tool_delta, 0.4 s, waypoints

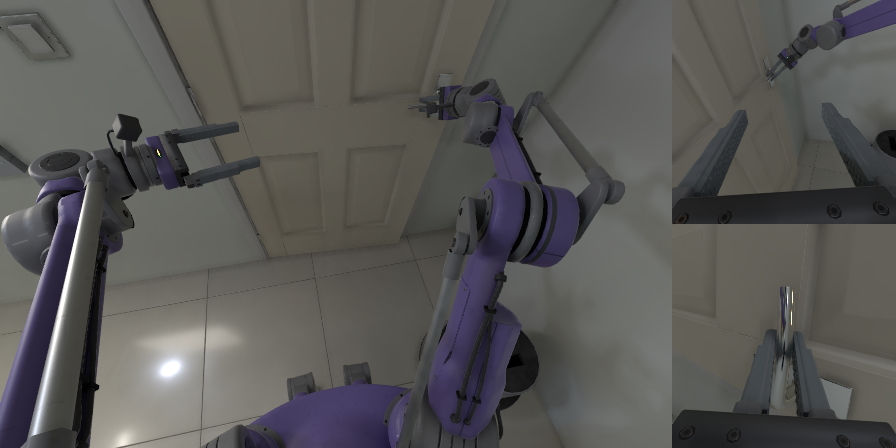R 262 540 750, -31 58 75, -8 -80 59, 16. L -166 355 382, 82 20 53, 52 10 -85, 80. Camera 1555, 0 85 52, 100 0 0

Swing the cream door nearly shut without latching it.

R501500500500500500530 L500500500
